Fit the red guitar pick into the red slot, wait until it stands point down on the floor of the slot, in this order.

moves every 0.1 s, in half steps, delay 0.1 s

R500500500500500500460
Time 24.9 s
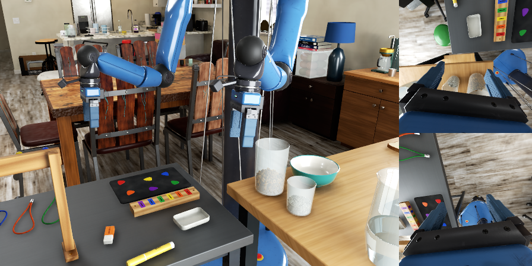C521 R402599538495599490451506587094e461567593 L525585460490599486479512597094e563557535

R500500500500502500460 L503498501
R502500499497506499460 L507498500498498501500
R503504498495516496460 L513496499496498500500
R507508496490532492460 L519494497494496502500
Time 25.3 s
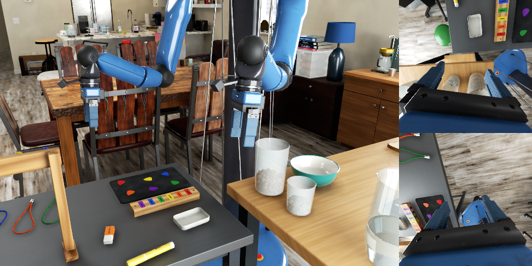C521 R402599537495599489455508589070e461567594 L526585460490598485479513597094e563557535

R508510495485546488469 L526492496492494503500
R510514494482556483500 L533492496489492502500
R514518491482562478500 L539490494488492503500
R515518490482564476500 L543488494488492503500
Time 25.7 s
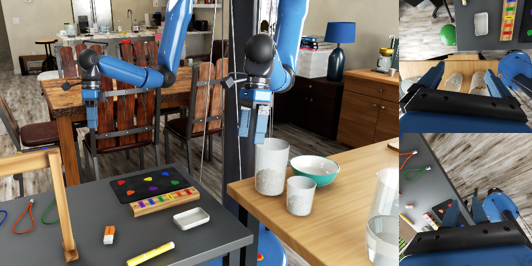C521 R404603535501597477498523597032e463569597 L533583459489597476473520594094e568560539

R516518492486564474500 L548488493485490502500
R516520492486562471500 L550488492483488503500
R515518490486562471500 L554488492483488503500
R518518491488562470500 L557486492483488503500
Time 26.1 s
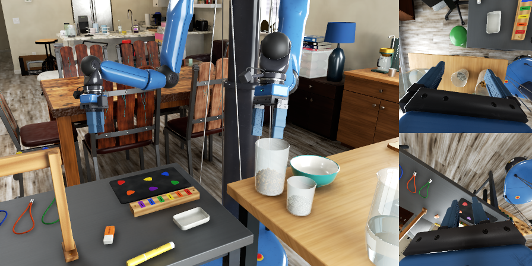C521 R407607533507593465548528583032e466570600 L544580457489593464465530589094e573564545

R520518490489560467500 L557486492483488503500
R518518491489558464500 L558486491482486505500
R520518490493558462500 L558488491482486505500
R520518487493558462500 L558488491482488505500
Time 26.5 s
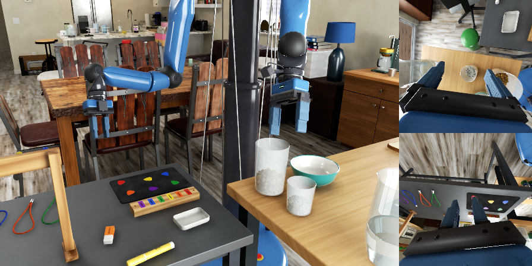C521 R412611531513587453585514550032e469571603 L557577455490587451455540580094e578567551

R520516487494558461500 L556490491483488503500
R520516487495556458500 L554492492483488503500
R519516485495554458500 L552492493483488503500
R520514487497554457500 L550492492485490502500
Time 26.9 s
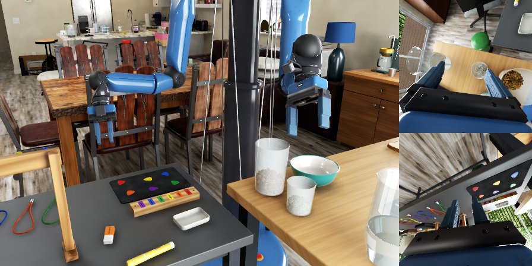C521 R416615528516582444598490514032e472571605 L568576453492580441448547571094e581568556

R520514487497554454500 L543496494487490501500
R521512484497552454500 L540498496488492503500
R520512483497552454500 L536498496489492502500
R518512484499552453500 L528496496491494501500
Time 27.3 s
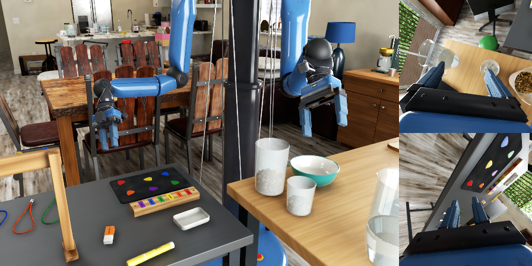C521 R420618525518574436587457476032e475571607 L578575452494574433442552562094e584570561

R517510482498550452500 L519498497494496502500
R517510482499548451500 L513500499496496500500
R515510483499548451500 L506500498
R514510481498548449500
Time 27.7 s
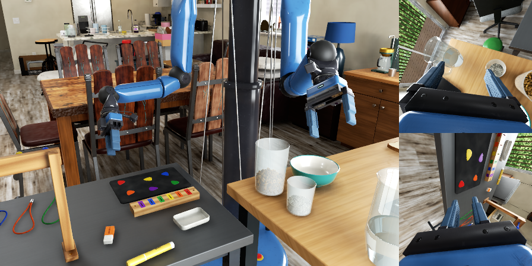C521 R424620520518566427545428447032e478572609 L582575451496571430440555558094e584570563

R514510481500548448500
R513508483500548448500
R513510483500546448500
R510510482499544446500
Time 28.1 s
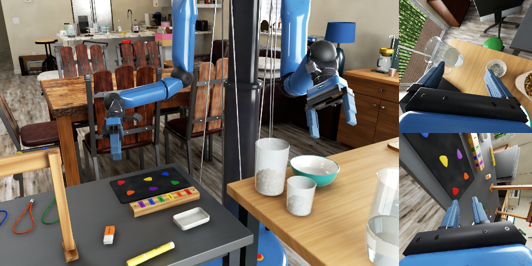C521 R427622517516560421499420439032e480572610 L581575451497571430440555558094e584570563

R510510482501544445500
R508510483501544445500
R506510484499544446500
R505510482499544446500
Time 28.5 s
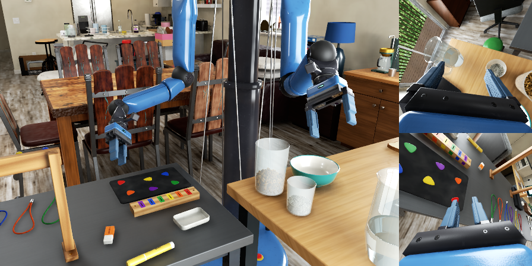C521 R429625512511553416442435451032e481572611 L581575451497571430440555558094e584570563

R506514484500544443500
R505516485500542443500
R505516485499540446500
R501516487499538451500
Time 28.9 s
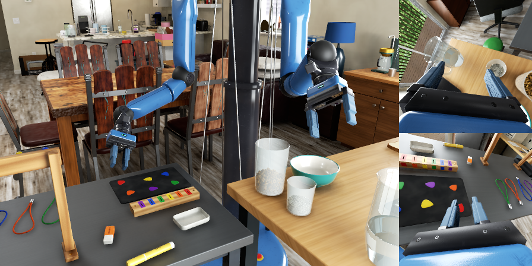C521 R430629508505549413409467476032e481572611 L582575451497571430440555558094e584570563

R501518490498534456500
R502516492498528463500
R503516493499520472500
R502514496498514482500
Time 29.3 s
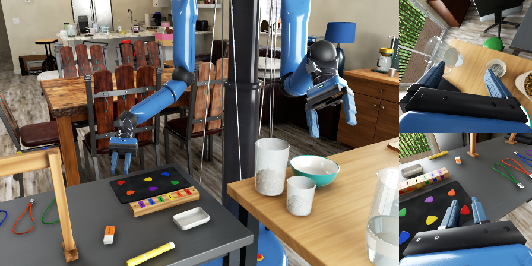C521 R430633507500547412400495497032e481572611 L581575451497571430440555558094e584570563

R499510498498508489500
R500508500500504496500
hold
hold
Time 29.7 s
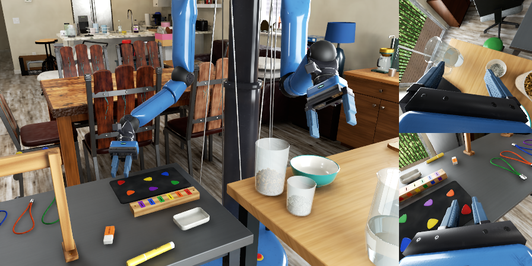C521 R430634506499547412400500501032e480572610 L581575451497571430440555558094e584570563

hold
R500504500
R502510499500502500500
R503512498
R503510498500502500500
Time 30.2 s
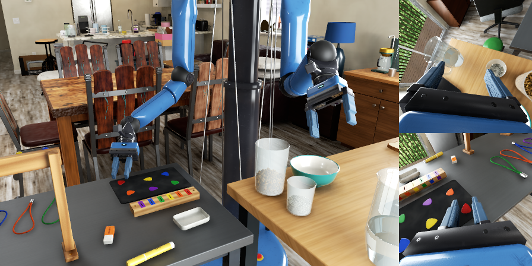C521 R431636506498547412400500502032e480572610 L581575451497571430440555558094e584570563

R502508499
R500508500
R500506500
R500506500
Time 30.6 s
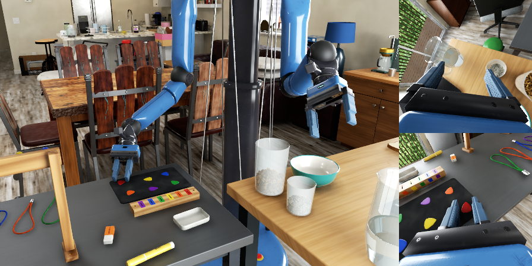C521 R431638506497547412400500503032e479572609 L582575451497571430440555558094e584570563

hold
hold
L500500500
hold
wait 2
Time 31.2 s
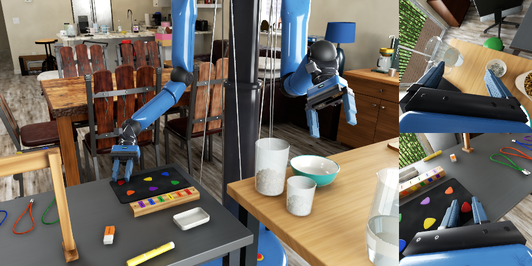C521 R431638506497546411400500503032e479572609 L582574451497571430440555558094e584570563

R501502502502500499496
hold
hold
hold
hold
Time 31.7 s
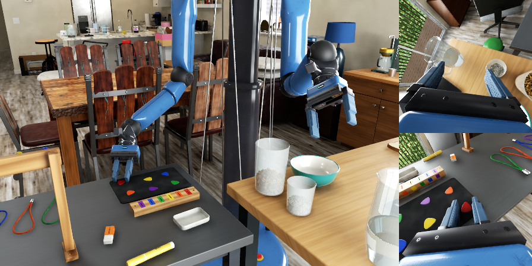C521 R431638506498547412400500503030e479572609 L582575451497571430440555558094e584570563

R503502501500500500496
hold
hold
R502502499504500500500
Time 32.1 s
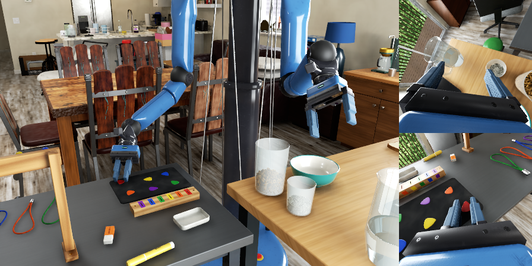C521 R431638506497547412400500503024e479572609 L581574451497571430440555558094e584570563

R502502499512500500500
R502502499519500500500
R502502499519500500500
R502502499514500500500
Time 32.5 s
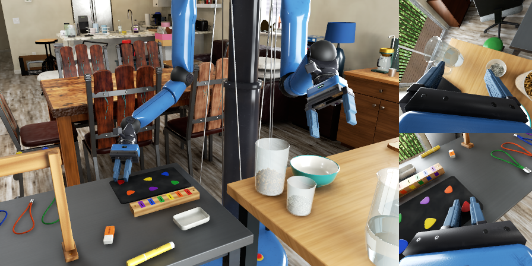C521 R431638505497555417400500503024e480572609 L582574451497571430440555558094e584570563

R500502500509500499500
R500502500504500500500
hold
hold
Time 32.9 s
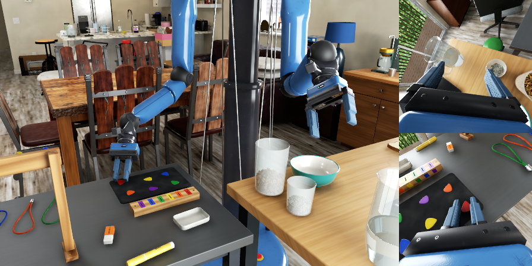C521 R431638505498560420400500503024e479572609 L582575451497571430440555558094e584570563

R500494500
R503486498501496502500
R512470493504486507500
R524460489507476512500
